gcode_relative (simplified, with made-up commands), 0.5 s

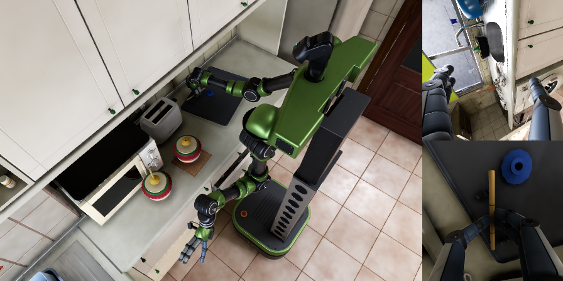R 757 -114 937, -1 -9 -100, -99 12 0, 3, tips 0 -11 145, 12 11 147, -12 9 147. L 67 669 1102, -23 91 -33, -24 -39 -89, 126, tips 0 75 145, 12 -74 147, -12 -74 147. Base. Camera -185 769 2382, 37 -39 -84, -77 -63 -5

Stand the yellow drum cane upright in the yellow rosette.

T1 G91 G1 X-71.0 Y51.7 Z55.7 A9.6 B0.0 C2.2 S0.0
